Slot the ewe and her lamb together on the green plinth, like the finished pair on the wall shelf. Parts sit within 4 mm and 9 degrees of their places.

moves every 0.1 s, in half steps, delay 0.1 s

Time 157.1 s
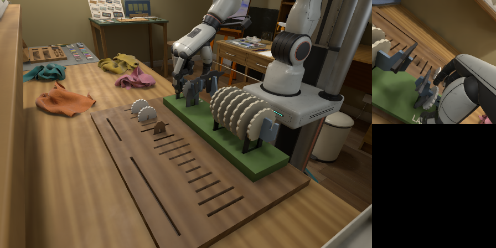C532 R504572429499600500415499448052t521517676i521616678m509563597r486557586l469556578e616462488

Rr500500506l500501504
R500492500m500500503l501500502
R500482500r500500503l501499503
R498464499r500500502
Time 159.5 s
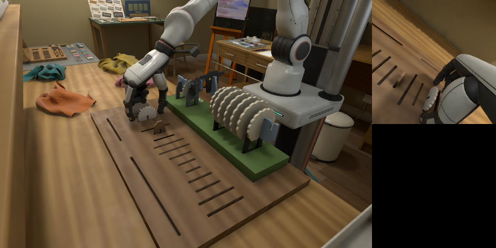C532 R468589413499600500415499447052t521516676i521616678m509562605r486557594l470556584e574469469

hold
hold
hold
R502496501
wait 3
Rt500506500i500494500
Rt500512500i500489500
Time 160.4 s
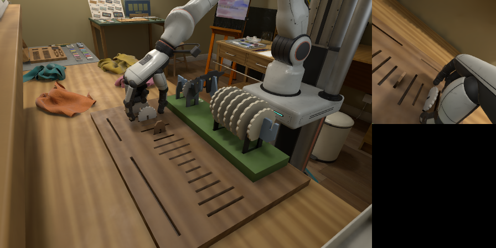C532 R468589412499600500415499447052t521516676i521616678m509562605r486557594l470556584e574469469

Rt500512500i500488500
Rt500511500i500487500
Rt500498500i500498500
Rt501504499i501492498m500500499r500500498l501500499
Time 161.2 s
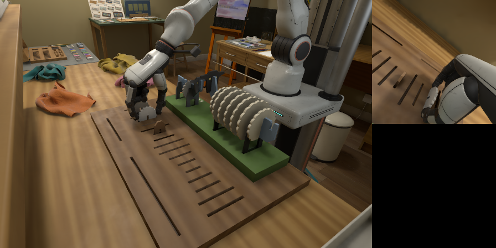C532 R469589413499600500415499447036t521526676i521604678m509562600r486557590l470556581e574469469

R502464501m500500496r500500496
R504444502t502520497m500500496r499501496l500501497
R513426509m500500496r499501496l500501497
R530418520i502480496m500500496r499501496l500501497
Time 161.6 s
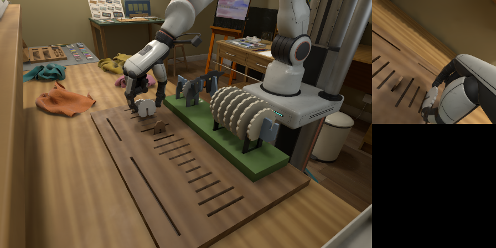C532 R469580413499600500415499448035t521527677i521605678m509562595r486557586l470557577e578467471

R545416530m500500496r500501496l500501497
R555422537m500501496l500501497
R561430540
R568436543m500501498r500502498
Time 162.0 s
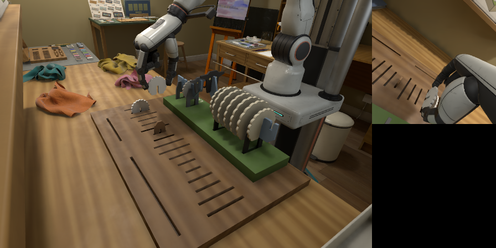C532 R479563419498600500415498448036t521527677i521604678m509563590r486558581l469559573e593463478

R572446548
R577456552
R570476547r499502499
R557504538
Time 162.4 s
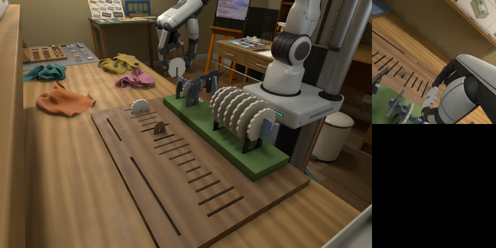C532 R494552429497600499415497448036t521527677i521604678m509564589r486560580l469559572e613462486

R537522525
R519528512
R505520503
hold
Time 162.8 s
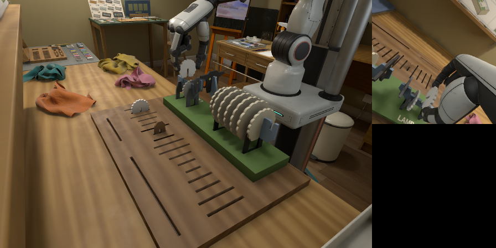C532 R501556434498600500415498448036t521527677i521604678m509564589r486561579l469559572e621463489

hold
hold
R501506503
R501514503
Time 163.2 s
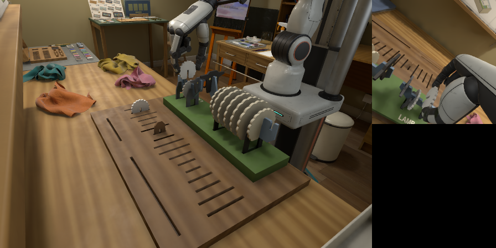C532 R501557434499600500415499448036t521527677i521604678m509564589r486561579l469559572e621463489

R501522503
R501526503500498500500
R501530503
R500534500
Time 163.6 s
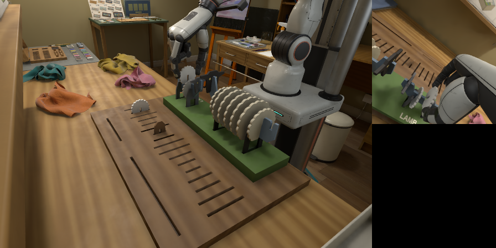C532 R501563434499600500415499447036t521527677i521604678m509564589r486561579l469559572e619463488

R500536500
R502534501t500519496
R501528503
R500520500
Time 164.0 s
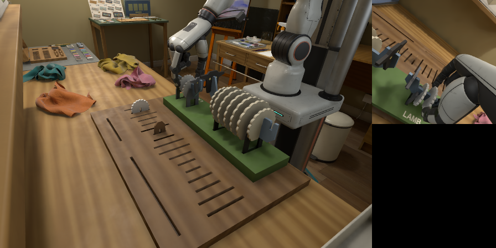C532 R501569434499600500415499447036t521527676i521604678m509564589r486561579l469559572e616462487

R500512500
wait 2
Rt501509499i501490499
Rt500499500i500499500
Ri500501500
Rt500499500i500501500
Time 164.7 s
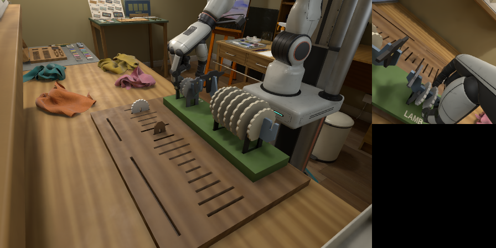C532 R501572434499600500415499447038t520525676i521605678m509564589r486561579l469559572e615462487

Rt500499500i500502500
Rt500498500i500502500
Rt500491500i500509500m500499506r500498505l501498504
Ri500510500m500499508l500498505
Rt501494500i501507500m500501510r500497510l501498508
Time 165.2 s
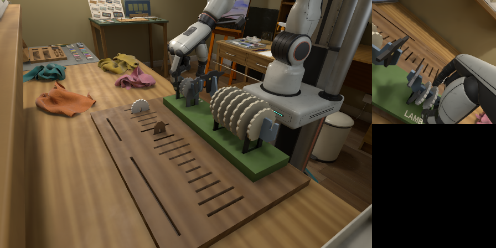C532 R501572434499600500415499447043t520522676i521609678m509563590r486561580l469559573e615462487

Rt501499500m500500509l501499506
Rm500499507r500500505l500500504
Rm500498505r500500503l500500502
R501492503r500500503l500500502
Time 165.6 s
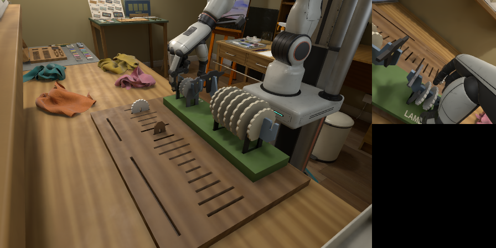C532 R501572434499600500415499447052t521516676i522616678m509563602r486558590l469556581e615462487

R501482503m500500502l501499503
R496464500r500499502l501500502
R487446498l501499501
R470444494l501500501
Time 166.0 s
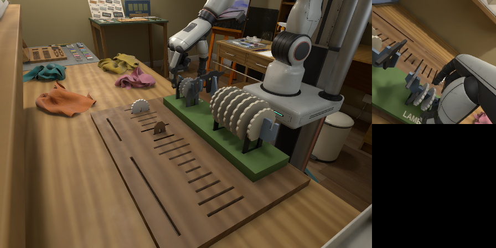C532 R501568434498600500415499447051t521517676i522616678m509562605r486558593l469556584e616463487

R443460489
R424486486501502498500
R418510485
R420526484
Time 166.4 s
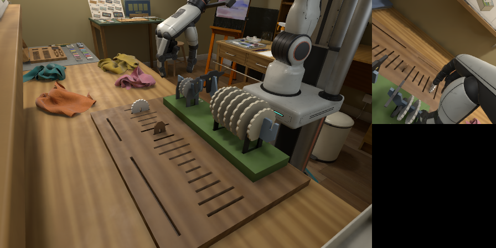C532 R490559432499600501415500447051t521517676i522616678m509562605r486557594l470556585e608462484

R425538484
R429544486
R432550488
R438558489
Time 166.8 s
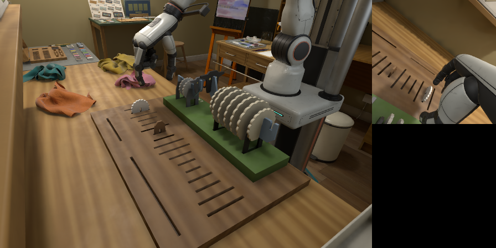C532 R473567428501600501415501447051t521517676i522616678m509562605r486557594l470556585e590463478

R449564490
R462568494
R481564497
R496552500
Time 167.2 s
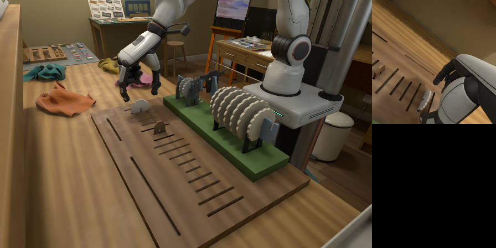C532 R461581426501600501415501447051t521517676i522616678m509562605r486557594l470556585e574468474

R502536501
R504520502
hold
hold
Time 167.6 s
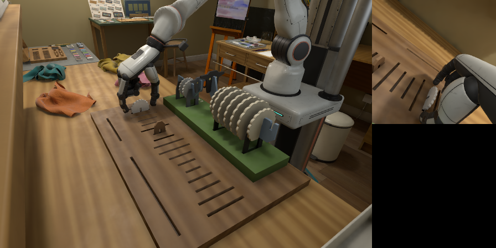C532 R460589426500600501415500447051t521517676i522616678m509562605r486557594l470556585e570470473

hold
hold
Rt500506500i499495500
Rt500512500i499489500
Rt500512500i500488500
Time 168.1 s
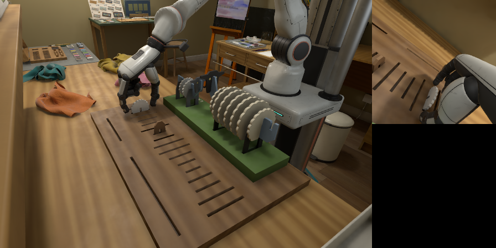C532 R461589426499600501415500447047t521519676i521614678m509562605r486557594l470556585e570470473

Rt500511500i500488500
Rt500498500i500498500
Rt501504499i501492498m500500498r500500499l500500498
Rt501512498i502486497m500499495r500500496l500500496
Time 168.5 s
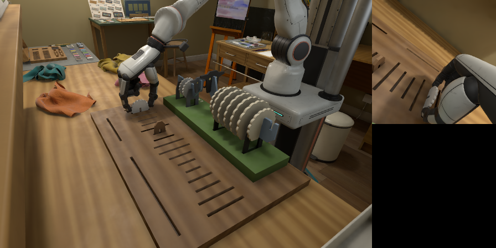C532 R461589426499600501415500447038t521525677i521606679m509562605r486557594l470556585e571470473

Rt501519497i502482497l501500496
R500494500i502484497m500500495r500500496l501501496
R500484500t501520497i502482497m500500495r500500496l501501496
R502464501r500501496
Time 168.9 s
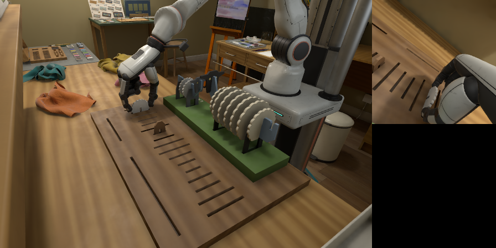C532 R460589426499600501415500447035t521526676i522604678m509561599r486557589l470556580e571470473

R505444503m500500496r500501496l500501497
R515426505m500500496r500501496l500501497
R534416513
R553416520m500500496r500501496l500501497
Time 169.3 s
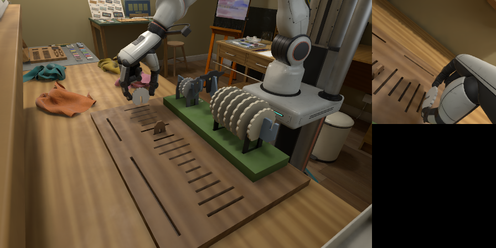C532 R463576427499600500415499448035t521527676i522604678m509561594r486557584l470558576e576467474

R564422524
R572430525m500501497r499502498l500501498
R578436528
R584446529m500502498r499502499l500501499
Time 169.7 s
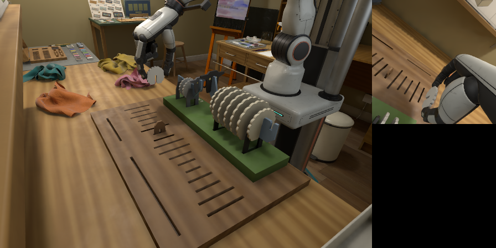C532 R476560432498600500415498448035t521527676i522604678m509562590r486559581l469559573e595462480

R589454532
R581478530t502519497r500502498
R565506522
R544524515
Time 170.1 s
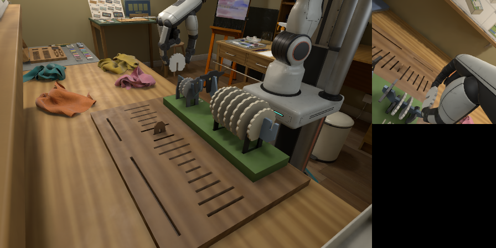C532 R494552438497600500415498448036t521527676i522604678m509564589r486561580l469560572e616462486

R521526508
R505520503
R502510501
hold
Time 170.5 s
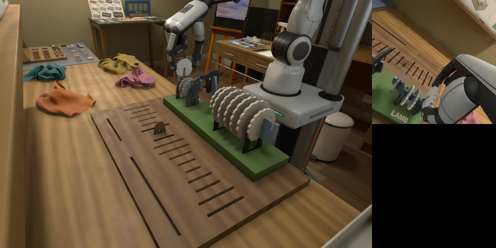C532 R498557439499600500415499448036t522527677i522604678m509564589r486561579l469560572e620463487

hold
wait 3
R498500499
hold
hold
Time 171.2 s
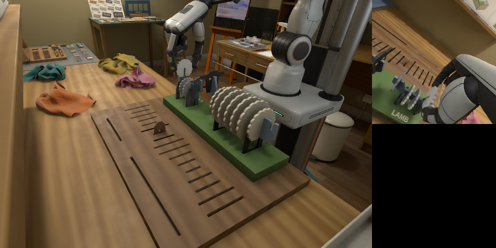C532 R498557439499600501415500448036t522527677i522604678m509564589r486561579l469560572e619463487

R501500503
hold
hold
R500506500
R499514502
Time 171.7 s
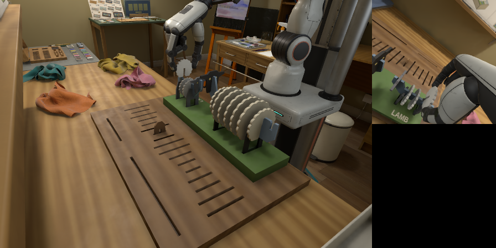C532 R498557439499600501415499448036t522527677i522604678m509564589r486561579l469560572e619463487

R501520503501500498500
R501524503
R500530500
R500534500
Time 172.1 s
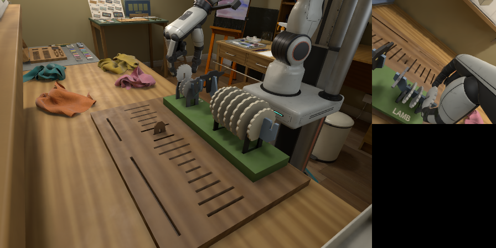C532 R498562439500600501415501447036t522527677i522604678m509564589r486561579l469560572e617463487

R500536500
R500534500
R500528500
R501520503
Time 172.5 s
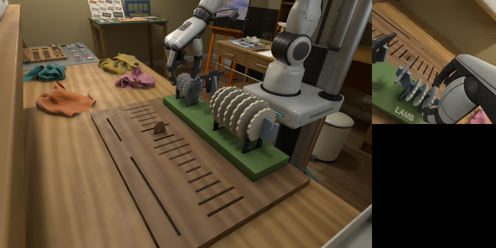C532 R498570439500600501415501447036t522527677i522604678m509564589r486561579l469560572e614462486

R501510503
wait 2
Rt501510499i501491499
Rt500501500i500499500
Rt500499500i500501500
Rt500498500i500502500
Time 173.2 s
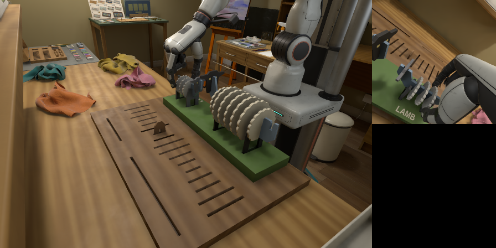C532 R498572439500600501415500448038t522525677i521606678m509564589r486561579l469560572e613462485

Rt500498500i500502500
R500500500t500498500i500502500
Rt500492500i500508500m500499506r500498505l501497503
Rt500493500m500499508l500498504
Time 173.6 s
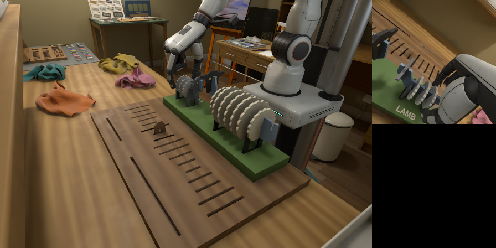C532 R498572439500600501415501447042t522523677i521608678m509564589r486561579l469560572e613462485

Rt500495500m500499508r500497510l501497508
Rt500499500m500500509l501499505
Rm500500508r500500505
Rm499500507r500500503l501500502
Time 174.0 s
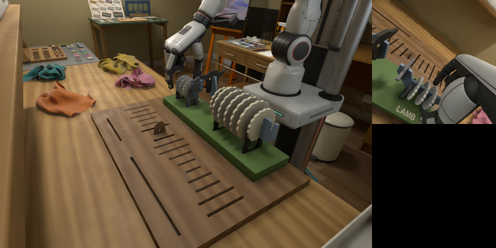C532 R498572439500600501415500447050t522517677i521615678m509562600r486558589l469556580e613462485

R502492501r500500503l500500502
R502482501r500500503l500500502
R498466495r500500502l500500503
R494448486r500499502
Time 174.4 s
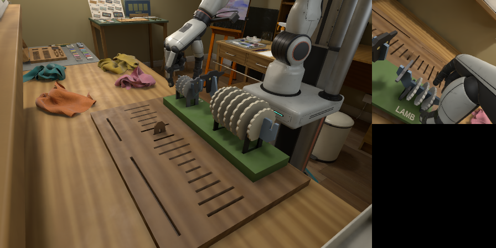C532 R498569439500600501415500448050t522517677i521615678m508562605r486558592l469556582e614462486

R487442464
R479450440502500501500l501499501
R473466421504500502500
R469478410504500504500
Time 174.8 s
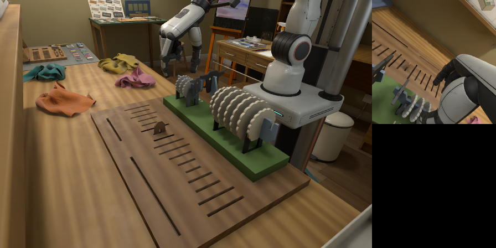C532 R494558430499600502415500448050t522517677i521615678m508562605r486557594l470556584e613462486

R468490408506500505500
R467500409506500505500
R469512410504500506500
R470528413502500505500
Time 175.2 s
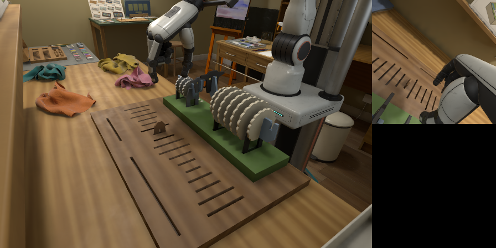C532 R487557410496600508415501448050t522517677i521615678m508562605r486557594l470555585e601462480

R475546427500498504500
R479566440
R487582460499500502500
R493592478499500502500
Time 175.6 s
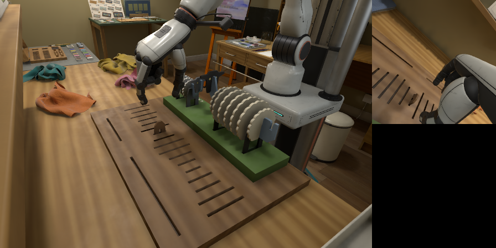C532 R481568394495599509415500448050t522517677i521615678m508562605r486557594l470555585e588465470

R497588492
R500574500
R503554504
R502536505
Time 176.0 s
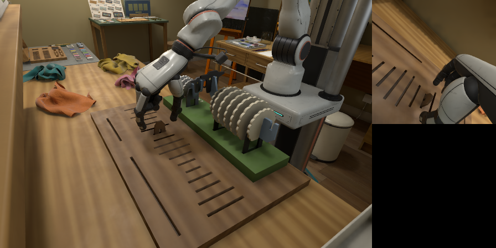C532 R480586392494599509415500448050t522517677i521615678m508562605r486557594l470555585e580468463

R503518504
R501506503
hold
hold
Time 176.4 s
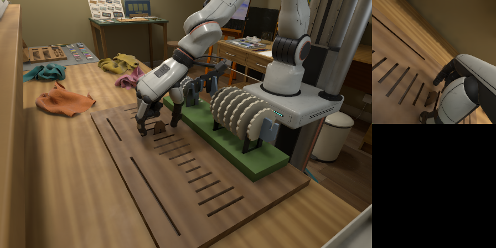C532 R480590392494599509415500448050t522517677i521615678m508562605r486557594l470555585e578469462

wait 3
R503496504
hold
R501498503
hold
hold
Rt500503500i500497500
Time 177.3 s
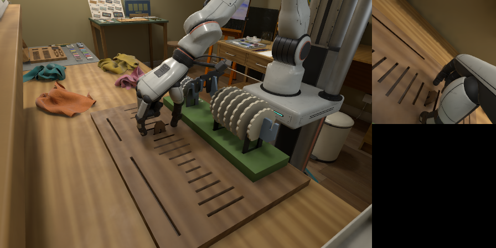C532 R481589392494599509415500448050t522517677i521615678m508562605r486557594l470555585e578469462

Rt500509500i500492500
Rt500512500i500488500
Rt500511500i500488500
Rt500510500i500488500
Rt500509500i500488500
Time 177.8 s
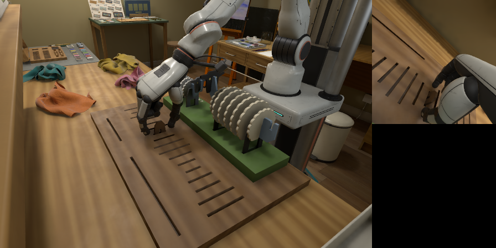C532 R481589392494599509415500448034t522528677i522605678m508562605r486557594l470555585e578469462

Rt500510500i500487500
Rt500511500i501487500
Rt500511500i501487500
Rt500502499i500496499
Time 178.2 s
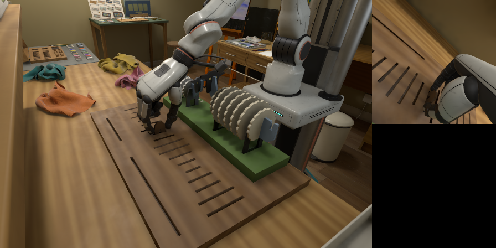C532 R481589392494599509415500448017t522539677i522591679m508562605r486557594l470555585e578469462

Rt501509497i501490496m500500497r500501497l500501497
Rt501516494i502483493m501500495r500500496l501500496
R501496503t502520495i503482494r500500496l501501496
R501488503t502521494i503481494m500500495r500500496l501501496
